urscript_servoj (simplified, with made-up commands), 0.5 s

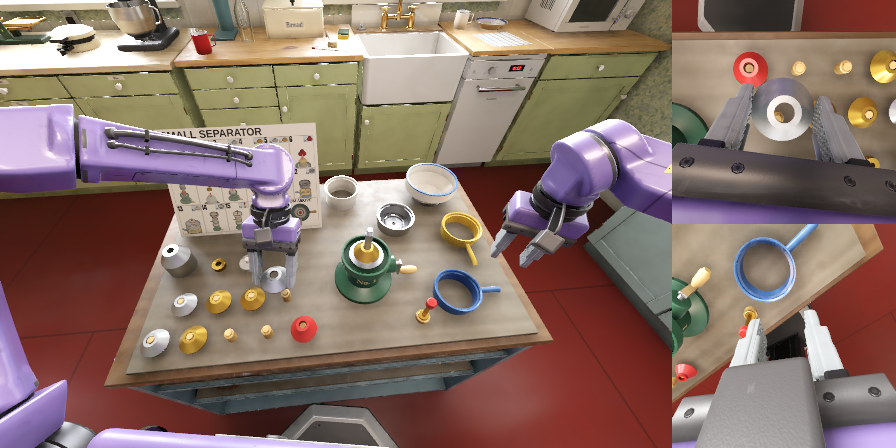R joints 156 64 33 119 82 101 -150, 422 -302 234, 0 0 -100, -36 -93 0, 40. L joints 136 27 40 109 -7 -92 71, 377 141 176, -44 3 -90, 5 100 1, 57. Torso joints 660. Base. Camera 127 5 642, 65 4 -76, 6 -100 0
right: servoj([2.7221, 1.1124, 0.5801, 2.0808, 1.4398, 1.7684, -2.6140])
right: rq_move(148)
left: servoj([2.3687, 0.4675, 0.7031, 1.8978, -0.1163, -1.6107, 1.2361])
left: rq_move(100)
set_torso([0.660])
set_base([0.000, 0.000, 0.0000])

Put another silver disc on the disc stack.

right: servoj([2.7222, 1.1137, 0.5796, 2.0807, 1.4399, 1.7683, -2.6148])
left: servoj([2.3480, 0.1933, 0.7682, 1.5129, 0.2231, -1.5811, 1.6492])
left: rq_move(127)
set_base([0.000, 0.000, 0.0003])
